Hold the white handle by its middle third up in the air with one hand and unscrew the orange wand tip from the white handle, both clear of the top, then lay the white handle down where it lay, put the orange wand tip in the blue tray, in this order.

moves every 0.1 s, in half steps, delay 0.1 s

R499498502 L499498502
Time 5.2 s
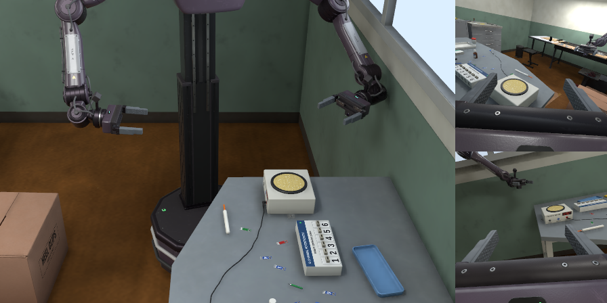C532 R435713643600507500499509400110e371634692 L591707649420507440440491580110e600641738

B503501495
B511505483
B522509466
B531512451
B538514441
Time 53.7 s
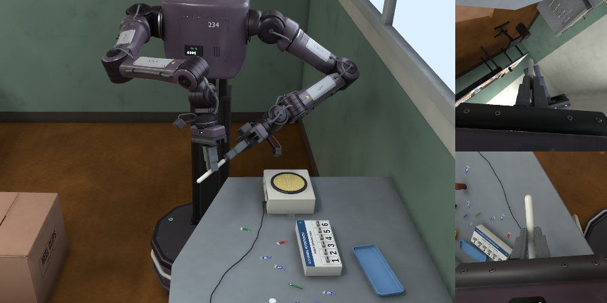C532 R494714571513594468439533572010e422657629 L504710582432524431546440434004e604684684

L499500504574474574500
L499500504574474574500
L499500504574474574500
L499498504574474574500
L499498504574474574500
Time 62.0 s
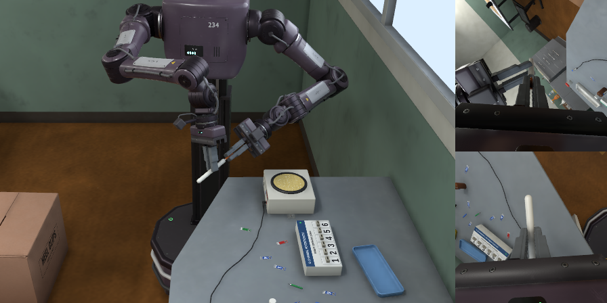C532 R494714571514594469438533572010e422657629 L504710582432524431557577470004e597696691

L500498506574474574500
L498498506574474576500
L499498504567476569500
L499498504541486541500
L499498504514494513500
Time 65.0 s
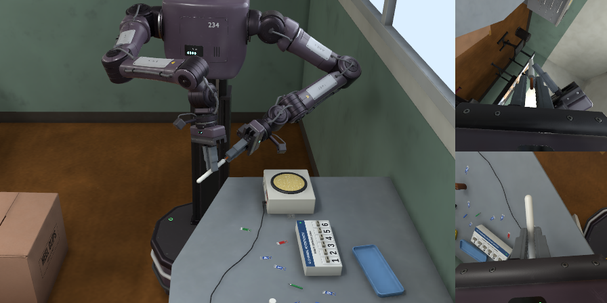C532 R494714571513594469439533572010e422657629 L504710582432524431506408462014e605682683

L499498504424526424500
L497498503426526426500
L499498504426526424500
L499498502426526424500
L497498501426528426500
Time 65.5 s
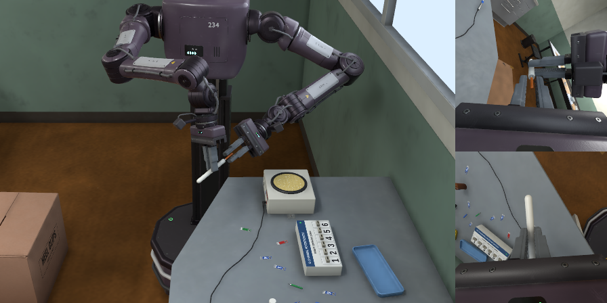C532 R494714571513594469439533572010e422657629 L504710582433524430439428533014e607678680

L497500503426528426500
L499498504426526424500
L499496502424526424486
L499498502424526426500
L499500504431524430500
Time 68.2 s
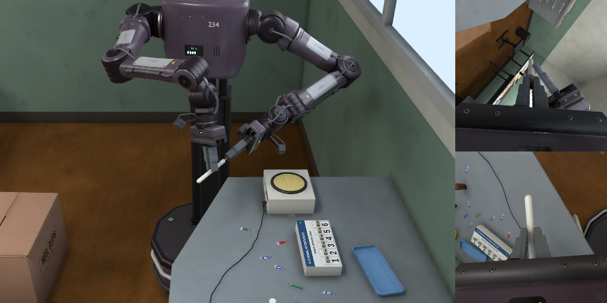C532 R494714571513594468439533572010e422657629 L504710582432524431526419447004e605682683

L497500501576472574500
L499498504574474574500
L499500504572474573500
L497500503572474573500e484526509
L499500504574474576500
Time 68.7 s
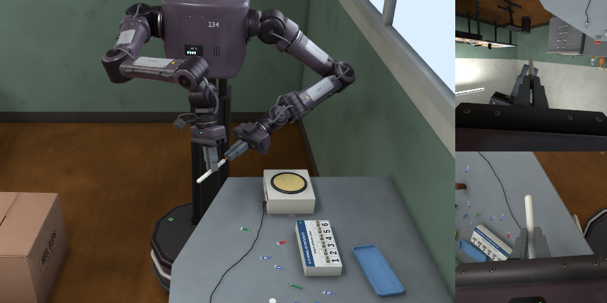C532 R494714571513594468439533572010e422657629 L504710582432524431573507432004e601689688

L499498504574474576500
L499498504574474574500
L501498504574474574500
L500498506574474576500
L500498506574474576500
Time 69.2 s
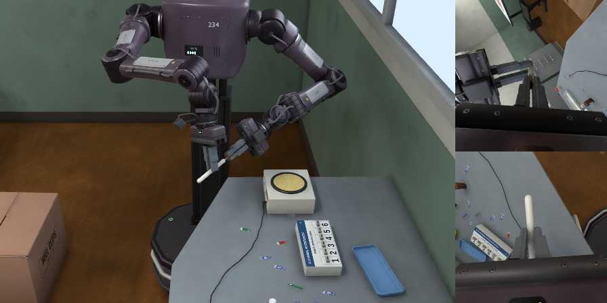C532 R494714571514594469438533572010e422657629 L504710582432524430547587485004e596697692

L498498506574474576500
L499498504569476570500e471526509
L499498504541486541500
L499498504513496513500
L499498504501500503500
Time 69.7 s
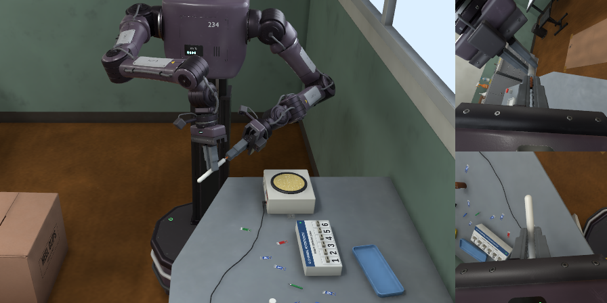C532 R494714571514594469438533572010e422657629 L505710582432524430485588545004e588704696

hold
L499498504498500499510
hold
hold
hold
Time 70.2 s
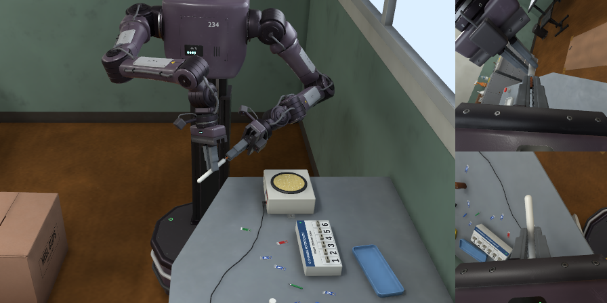C532 R494714571514594469438533572010e422657629 L505710582432524430483587546006e588705696

L499496502494502494500
L497498501469512466500
L497498501440522440500
L497498501428526427500
L497500501426526424500
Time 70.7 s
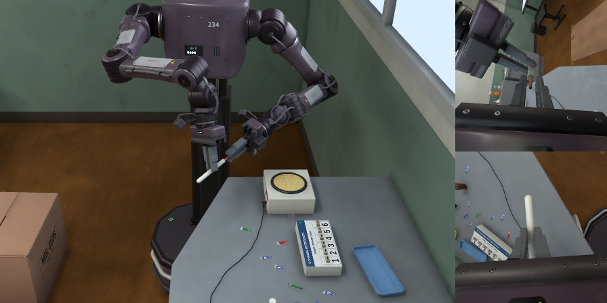C532 R494714571514594469439533572010e422657629 L504710582432524431510597524014e591702695

L496498501424526426500
L496498501426526426500
L497498501426526424500
L499498502426526424500
L499498504426526424500
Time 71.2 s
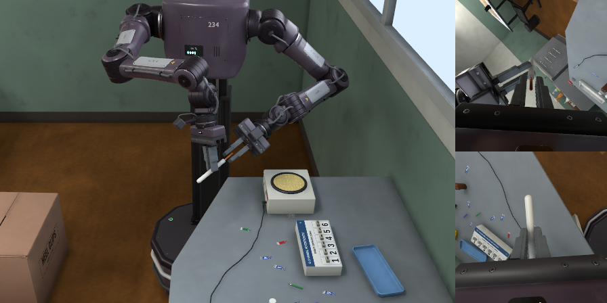C532 R494714571514594469439533572010e422657629 L504710582432524431568557454014e598693690

L499498504426526424500
L499498502426526426500
L497498503426528426500
L497498503426526424500
L499498504424526424500
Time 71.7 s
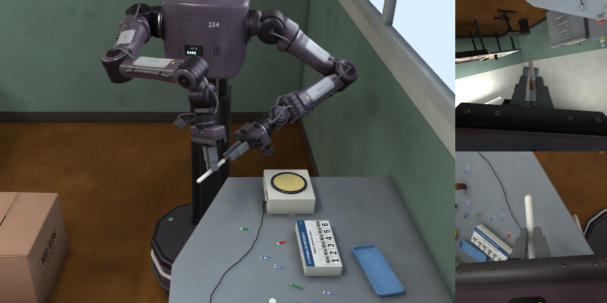C532 R494714571513594469439533572010e422657629 L504710582432524431558461429014e603686685

L499498502424526424500
L499498502426526426500
L499500504426526426500
L497500503426526424500
L497498503426526424500
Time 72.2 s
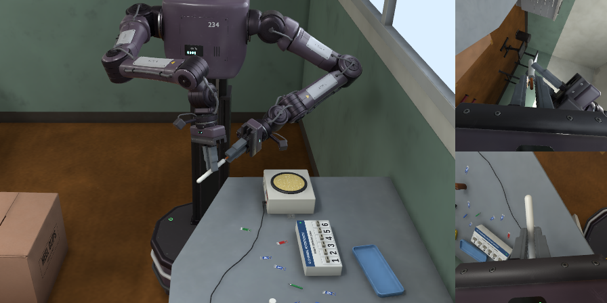C532 R494714571513594469439533572010e422657629 L504710582432524430491403476014e606681682

L499498502426526426500
L499498502426528424500
L497496501426526424500
L497498503426526426500
L499500504426526426500
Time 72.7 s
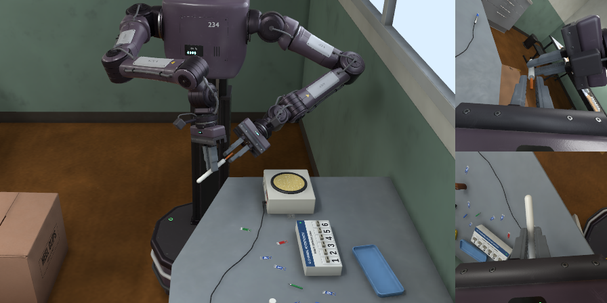C532 R494714571513594469439533572010e422657629 L504710582432524430432443546014e607677679

L499498502424526424500
L499498504426528424486
L497498503426528424500
L497498501431524430500
L499500502457514458500
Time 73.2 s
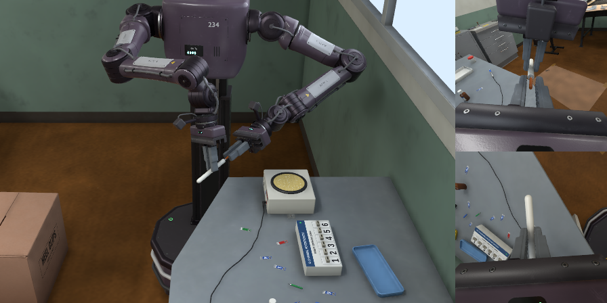C532 R494714571513594469439533572010e422657629 L504710582432524431442539571014e608674678

L499498504486506487500
hold
L499498504500500500500
hold
hold
L497500503531488532500
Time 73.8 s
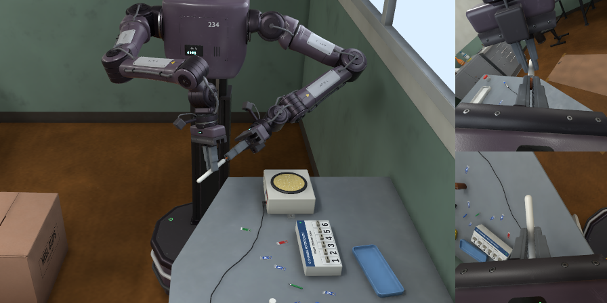C532 R494714571514594469439533572010e422657629 L504710582432524431456562565004e608673677

L499500504563478564500
L499498504572474573500
L499498502574474574500
L499498504574474576500
L499498504574474576500e497508501
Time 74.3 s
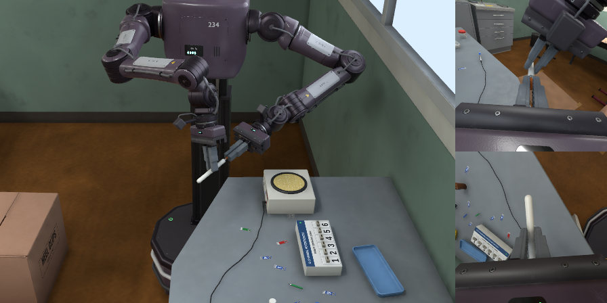C532 R494714571514594469439533572010e422657629 L504710582432524431427483566004e607675679

L499498504574474574500
L499498502574474574500
L499498504574472576500
L499500504574472574500
L499498504574474574500
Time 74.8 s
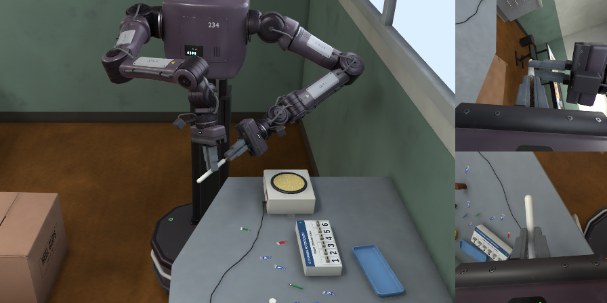C532 R494714571513594469439533572010e422657629 L504710582432524430460409507004e607678680

L499498502574474576500
L499500502574474576500
L499500502574474574500
L499498504574474574500
L499498504574474574500
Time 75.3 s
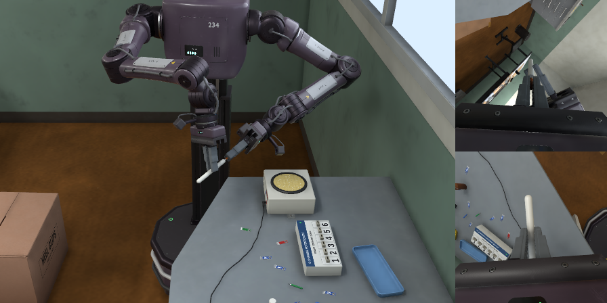C532 R494714571513594468439533572010e422657629 L504710582432524431533426442004e605682683

L499498504574474574500
L499500504574474574500
L499500504574474576500
L499500504574474576500
L499498504574474574500
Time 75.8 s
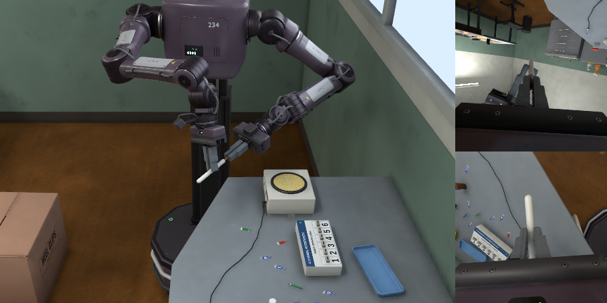C532 R494714571513594469439533572010e422657629 L504710582432524431573517434004e602689687

L501498504574474574500
L501498504574474574500e481524513
L501498504574474574500
L501498504574474576500
L500498506574474576500
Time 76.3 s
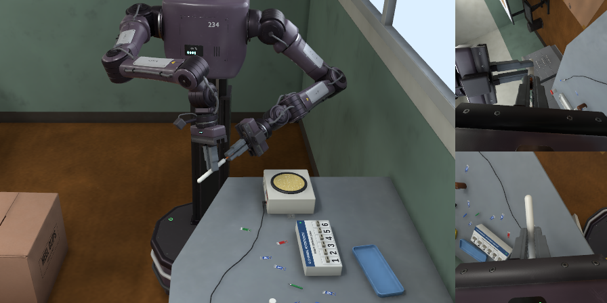C532 R494714571514594469439533572010e422657629 L504710582432524431541591492004e596696692

L500498506574474574500
L501498504569476570500
L501498504542484544500
hold
L501498504502500501500
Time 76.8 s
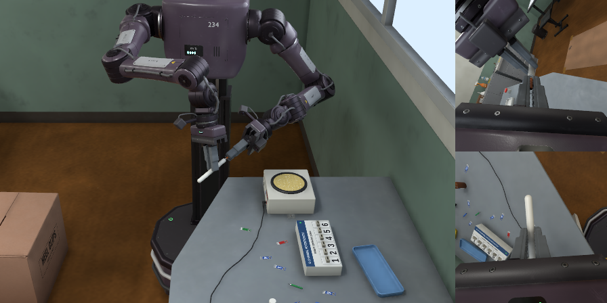C532 R494714571514594469438533572010e422657629 L505710582432524430484587546004e588704696

hold
hold
L499498504498500499510
hold
hold
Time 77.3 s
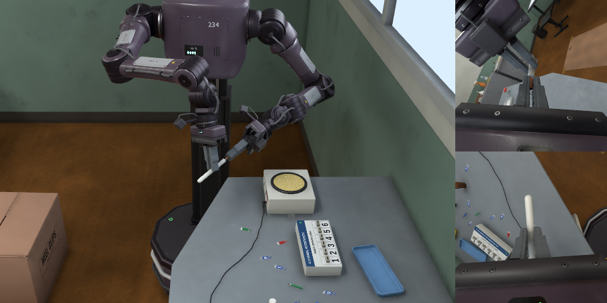C532 R494714571514594469438533572010e422657629 L505710582432524430483587546004e588705696

hold
hold
hold
L499496502494502494500
L497498501467512466500e520482484
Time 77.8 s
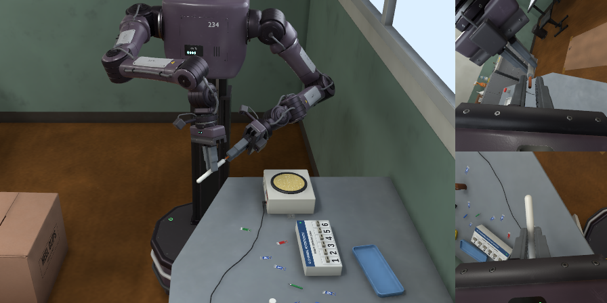C532 R494714571513594469439533572010e422657629 L505710583432524431484588546014e588704697

L496498501440522440500
L497498501428526427500
L497500501426526424500
L497498501426526426500
L497498501426526426500
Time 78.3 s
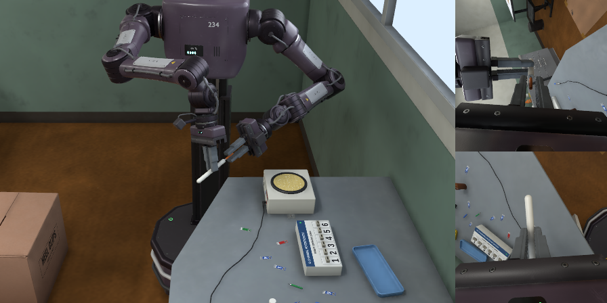C532 R494714571513594469439533572010e422657629 L504710582432525431545588487014e595698692

L497500503426526424500
L497500503426526424500
L499498502424526424500
L499498502424526424500
L497498503426526424500
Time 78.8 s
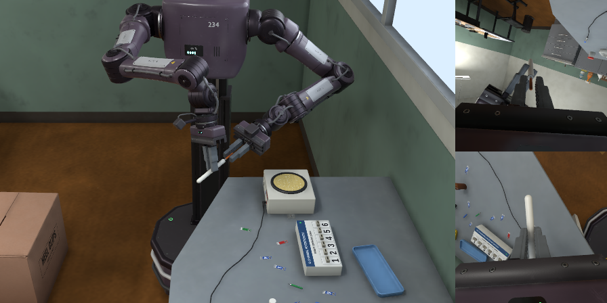C532 R494714571514594469439533572010e422657629 L504710582432524430573510432014e601690688

L497498503426526424500
L499498504426528426500
L499498504426528426500
L499498502426526424500
L499498502426526424500
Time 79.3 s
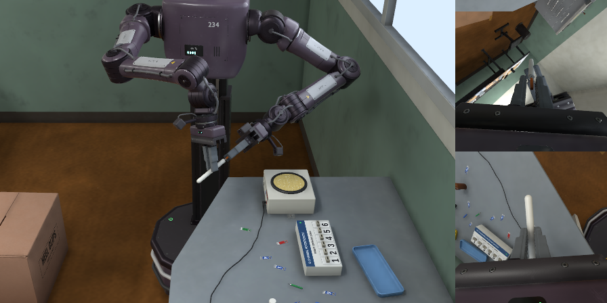C532 R494714571513594469439533572010e422657629 L504710582432524431528422445014e605683684

L497498503426526426500
L497498503424526426500
L497500503426526424500
L499498502426526424500
L499498504426526426500
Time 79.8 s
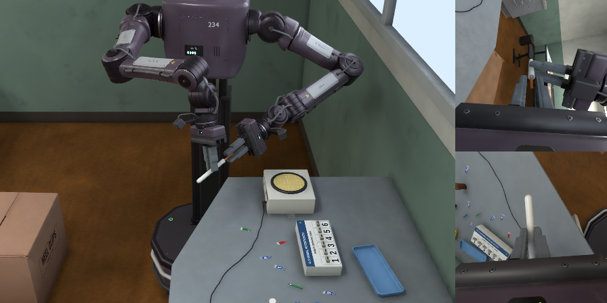C532 R494714571513594469439533572010e422657629 L504710582432525430455411512014e606679681

L499498504426528426500
L497498501424528424500
L497498501424526424500
L499498504426526426500
L499498504426526426486
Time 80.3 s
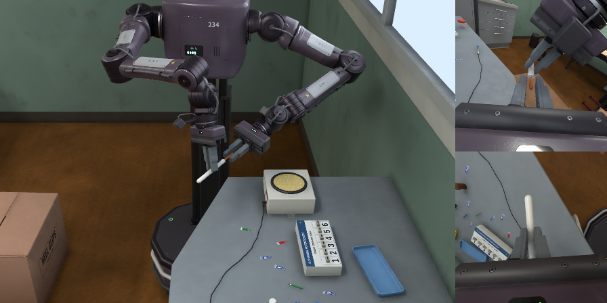C532 R494714571513594469439533572010e422657629 L504710582432524431427490568014e607675679

L499500504426526424500
L499498502431524430500
L497498501457516458500
L497498501486506485500
hold
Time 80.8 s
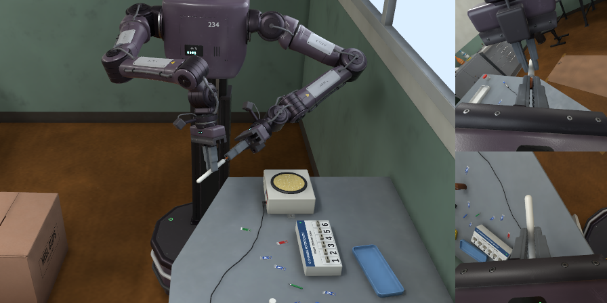C532 R494714571513594469439533572010e422657629 L504710582432524431456562565004e608673677

hold
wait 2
L497500503531488532500
L497500503563478564500
L499498504572474575500
L499498502574474576500
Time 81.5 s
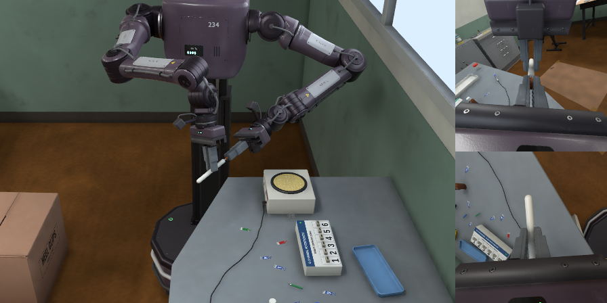C532 R494714571513594469439533572010e422657629 L504710582432524431438532572004e608674678

L497498501574474574500
L497498501574474574500e496510499
L497500503574472574500
L497498503574472574500
L499498504574474576500
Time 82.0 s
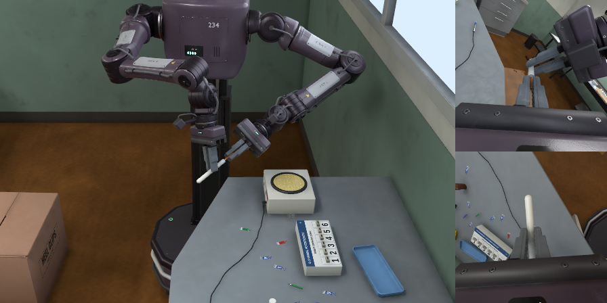C532 R494714571513594469439533572010e422657629 L504710582432524431434437542004e607676679

L499498502574474576500
L497500501574474574500
L497500501574474574500
L499500504574474574500
L499498504574474574500
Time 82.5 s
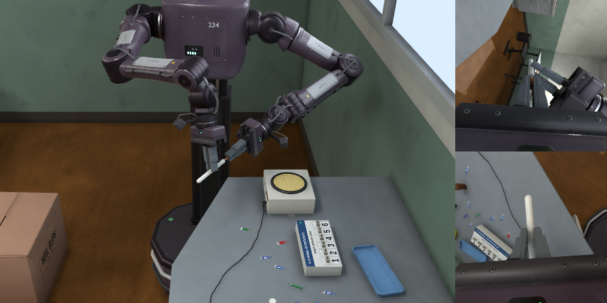C532 R494714571513594468439533572010e422657629 L504710582432524431496404471004e606680682

L497498503574472574500
L497498501574472576500
L497500501574474576500
L499500502574474574500
L499500502574474574500
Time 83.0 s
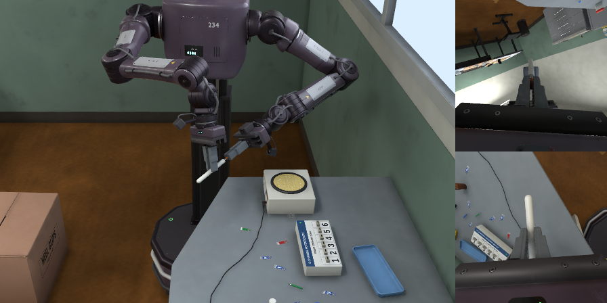C532 R494714571513594468439533572010e422657629 L504710582432524431562467428004e604686685

L497498503574474576500e484524509
L499498504574474574500
L499498504574474574500
L499498504572474575500
L499498504572474575500
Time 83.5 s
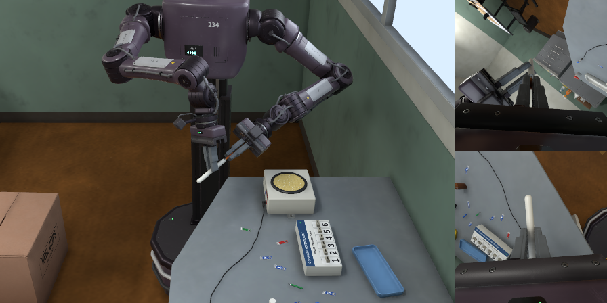C532 R494714571513594469439533572010e422657629 L504710582432525431566562458004e600692689

L501498504574474574500
L501498504574474574500
L501498504574474576500
L499498504569476570500e471528511
L499498504543484542500
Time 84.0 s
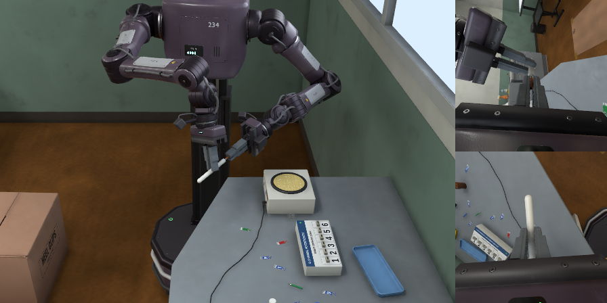C532 R494714571514594469439533572010e422657629 L505710582432524431504596529004e592701695

hold
L501500504501500503500
hold
hold
L499498504499500497510
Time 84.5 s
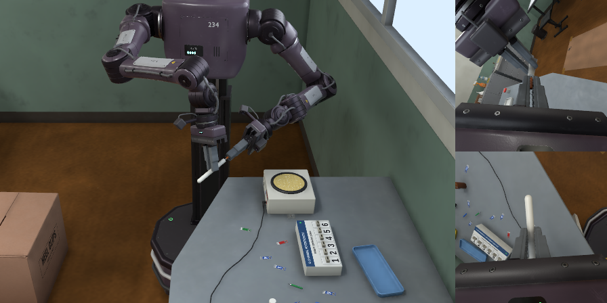C532 R494714571514594469439533572010e422657629 L505710582432524431483587546004e589703696

hold
hold
hold
L499498502494502494500
L497498501467512468500
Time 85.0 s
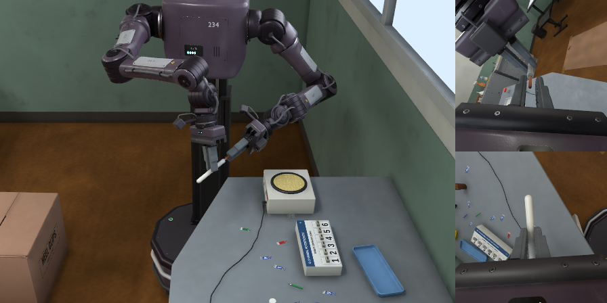C532 R494714571514594469439533572010e422657629 L505710583432524431485588546014e590703696

L497498501440522440500
L497498501428526427500
L496498501426526426500
L496498501426526426500e527468475
L497500501426526424500
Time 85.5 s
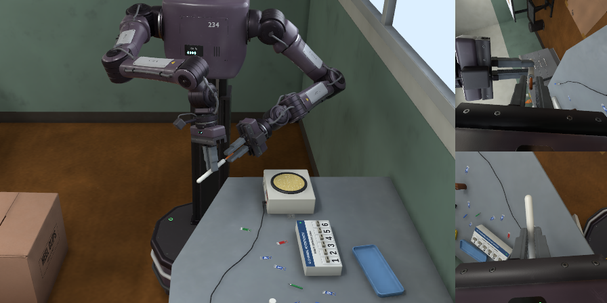C532 R494714571513594469439533572010e422657629 L504710582432524431544589487014e596697692

L499498502424526424500
L499498504426526426500
L497498503426526426500
L497498501426526424500
L499498502426526424500
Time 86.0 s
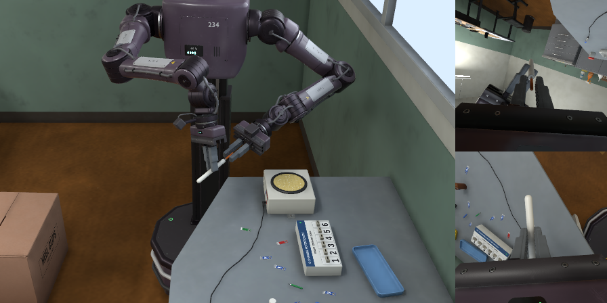C532 R494714571513594469439533572010e422657629 L504710582432524431573510432014e602689687

L499498504426526426500
L499498504426526426500
L499498504426526424500
L497498501424526424500
L497498501426526424500
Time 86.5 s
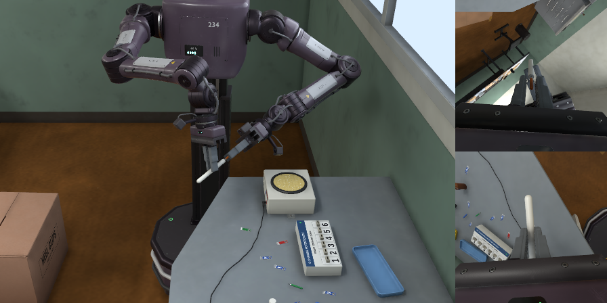C532 R494714571513594469439533572010e422657629 L504710582432524430529422445014e605682684

L499498502426526424500
L499498504426528426500
L499498504426528426500
L499498504424526424500
L497498503424526424500
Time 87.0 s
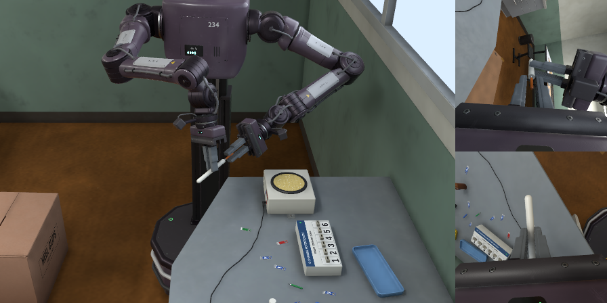C532 R494714571513594469439533572010e422657629 L504710582432524431456411512014e607678681

L497498501426526426500
L497500501426526426500
L499498502426526424500
L499498504426526424500
L497498503426528426486
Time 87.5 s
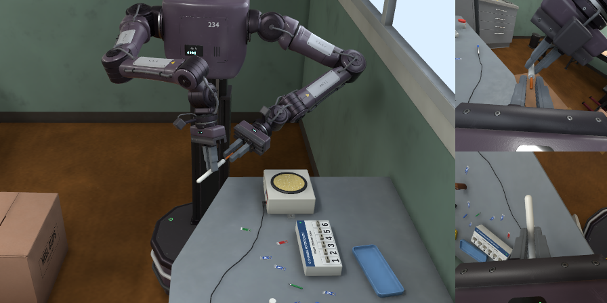C532 R494714571513594469439533572010e422657629 L504710582432524430427489567014e608675679

L497498503426528426500
L499498502431524430500
L499498502456514456500
hold
hold
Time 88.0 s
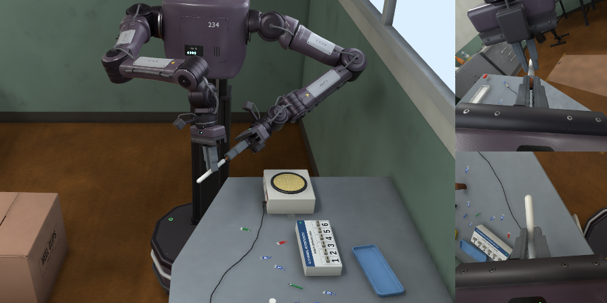C532 R494714571513594469439533572010e422657629 L504710582432524430456562565004e608673677

hold
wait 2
L499500504531490532500
L499500504563478564500
L499498504572474573500
L499498504574474574500
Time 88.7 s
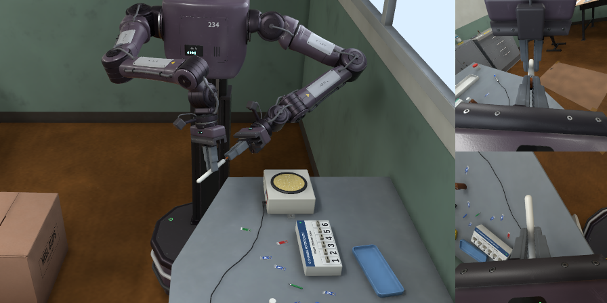C532 R494714571513594469439533572010e422657629 L504710582432524431438532572004e608674678

L497498503574474574500
L497500503574474574500
L499500504574472576500
L499498502574472576500e497510503
L499498502574474574500
